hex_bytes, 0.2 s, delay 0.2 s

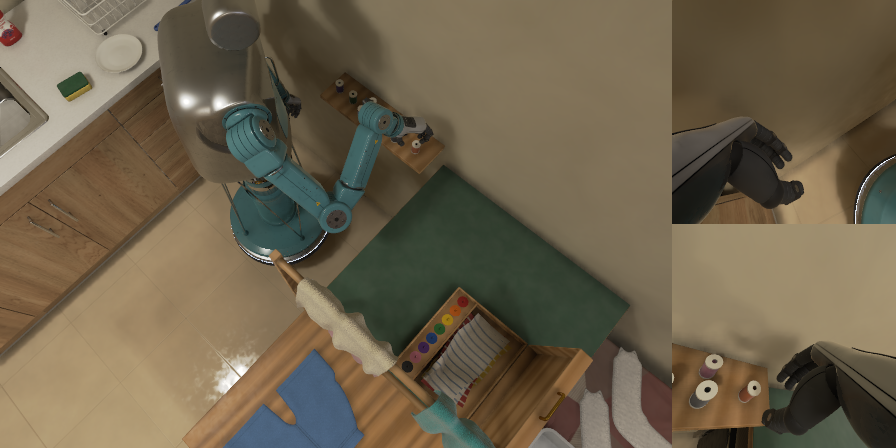R 154 1218 715, 7 100 1, 97 -7 25, 41, tips 15 19 125, 22 75 126, 4 75 126. L -286 1714 1133, -20 94 -27, -55 -34 -76, 30, tips 15 -24 124, 21 -69 125, 4 -69 125. Base. Camera 2226, -5 94 35, 100 6 0

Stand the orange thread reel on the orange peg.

83F85B8928008008008F28008008007F480C800800800800800800800800800800B02800800800800800800800800800800800800
